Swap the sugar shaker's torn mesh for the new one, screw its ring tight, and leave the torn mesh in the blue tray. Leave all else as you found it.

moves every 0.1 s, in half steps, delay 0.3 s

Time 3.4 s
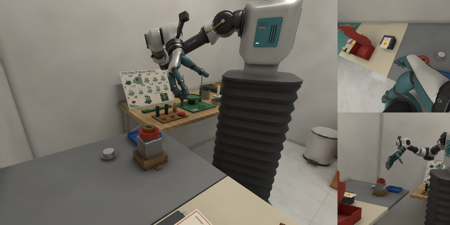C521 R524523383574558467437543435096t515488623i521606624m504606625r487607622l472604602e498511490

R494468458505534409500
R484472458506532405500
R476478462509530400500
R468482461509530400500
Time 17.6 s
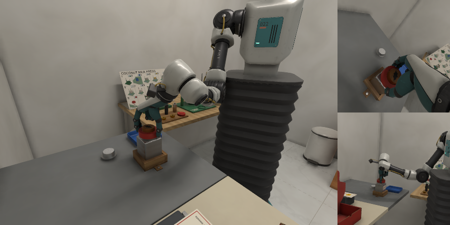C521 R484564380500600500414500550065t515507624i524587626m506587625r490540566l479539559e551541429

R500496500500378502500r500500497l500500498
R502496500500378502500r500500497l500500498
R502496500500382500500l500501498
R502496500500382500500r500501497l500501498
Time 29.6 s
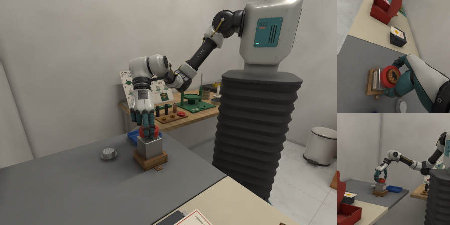C521 R484563380499600500507500400073t516502625i524590626m506590626r490542557l478541551e519538470

R500498498500616500500r500500502l501500502
R502496500500622502500r500500502
R502498502502624502500r500500502l501500502
R504498499502624502500r500500502l500500502
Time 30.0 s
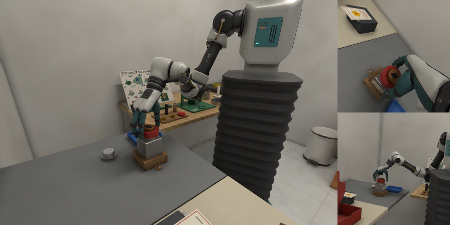C521 R484563380500600500437500423082t515498625i524595626m506596626r490540562l478539556e538547461

R502496500502624500500r500500502
R504496499500622500500t500502500i500499500m500497500r500500502
R502496500500592502500t500511500i500491500m500488500
R502496500502550502500
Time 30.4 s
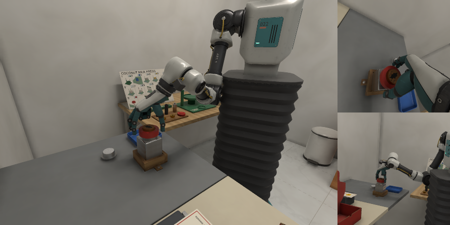C521 R484563381500600500400500493082t515498625i524595626m506596626r490540564l479539558e552547442

R502496502502514500500t500510500i500491500m500489500
R504494501500494500500t500497500i500493500m500499500
R502494502500454500500t500504500i500502499m500497499r500500499
R504496499500414500500t500512500i499500500m500494499r500500497l500501498
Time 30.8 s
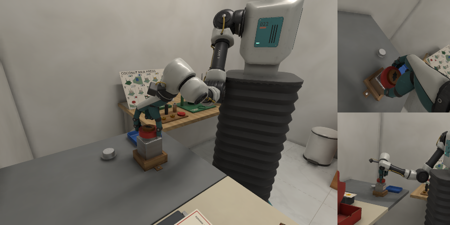C521 R484563380499600500415500553067t515505625i524587626m506586626r490540566l479539559e550541429

R504496501500388500500t500520499i499497500m500492499l501500497
R502496502500382502500t500518499i500495500m500492499r500500497l501501497
R500496502500380502500t499518498i500493499m500489498r500500497l501501498
R500496500500378500500t499517499r500500497l500500498
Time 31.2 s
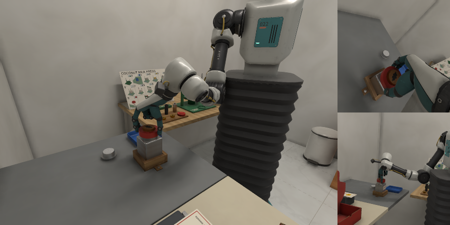C521 R484563380500600500404500528065t516505625i524586626m506585625r490540565l478539559e552544434

R500496500500382500500r500500497l500500498
R502496500500386500500t498518499i499494500r500500497l500500498
R502496500498390500500
R502496500500390498500r500501498l500501498
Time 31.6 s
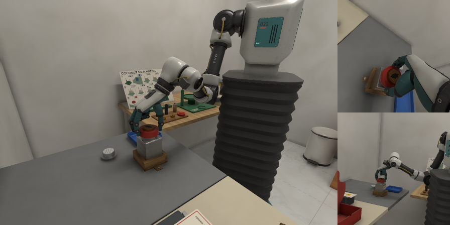C521 R484563380500600500413500451063t516507625i524585625m506585625r490540561l479540555e547549452

R502496502500390498500
R502496502500384498500
R500494502500398498500t499510499i500497500m500494499
R500494500500434498500t500501500i500499500m500499500l500500501
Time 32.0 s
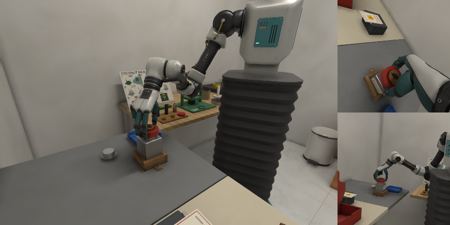C521 R484563380499600500471500404063t516507625i524585625m506585625r490541558l479540553e527543468

R500496500500490500500t500498500i500502500m500502500r500500501
R502496500500552500500t500496500i500504500m500504500
R502496502500594500500t499491500i500510500m500510500r500500502l500499501
R502496502498612500500t499493500m500509500l501498503
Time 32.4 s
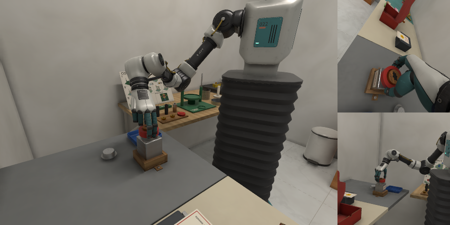C521 R484563380500600500535500406064t516506624i524586625m506586625r490541558l478541552e515534466

R502496502498614500500t499496500i500505500m500505500r500500502l500499502
R502498500500612500500r500500502l500500502
R502498498500614500500l500500502
R502498498502616500500r500500502
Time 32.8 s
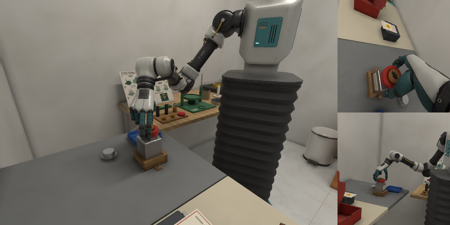C521 R484563380500600500486500401081t515498625i524595625m506595625r490541559l478540554e523540469

R502498500502620500500l500500502
R504498501502624500500r499500502
R504498499502624502500r499500502l500500502
R504498499502622502500r500500502
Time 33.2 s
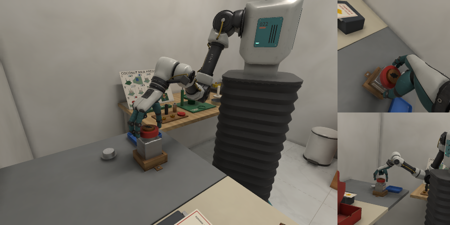C521 R484563380500600499421500438083t515498625i524596625m506596625r490541562l478539557e543548456

R502496500502618500500t500504500i500495500m500495500r500499503l501499501
R502496500502586500500t500511500i500488500m500488500r500499502
R502494500502548502500t500511500i500488500m500488500
R504498501502512500500t500510500i500490500m500494500
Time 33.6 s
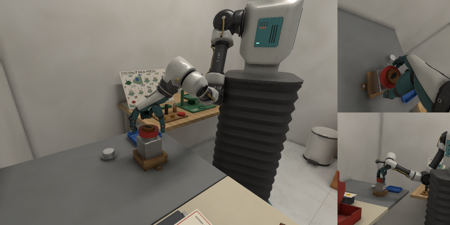C521 R484563380500600499401500517083t515498625i524596625m506596625r490541564l478539559e552545437

R504496501500496500500t501499500i499500500m500499500
R502496502500492500500t501506500i499498500m500497499r500500499
Rt500513500i499494500m500494499r500500497l501501498
R504496501500498500500t500518499i500491500m500492499
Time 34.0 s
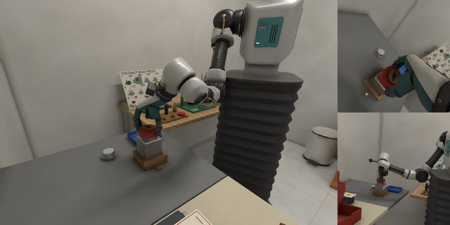C521 R484563380500600500416499554065t515505625i524585625m506586625r490540566l479539559e550540428

Rr500500497l501500497
Rt499518499i500490500m500491499r500500497l500500497
R502496502500498500500
R502496500500468500500i499490499r500500497l500500498
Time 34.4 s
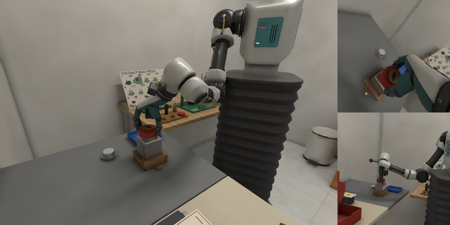C521 R484563380500600500414500551063t516506625i524585626m506585625r490540564l479539558e551541429

R502496500500424500500r500501497l500501498
R502496502500392500500
R502496502500382500500r500501498l500501498
R502496502500378500500
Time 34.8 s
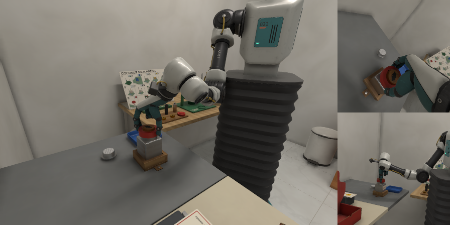C521 R484563380500600500411500545063t515506625i524584626m506585625r490540561l479539555e551542430

R502496500500380500500r500501498l500501498
R502496500498384500500
R502496500498386500500
R504496501500388500500i499491500r499501499
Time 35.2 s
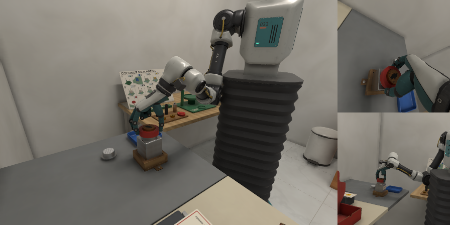C521 R484563380500600501404500470063t515506625i524584625m506585625r490541558l478541552e550548446

R504496501500388500500
R502496502500388498500
R502496502502386498500
R502496502502398498500t500511500i500494500m500494499
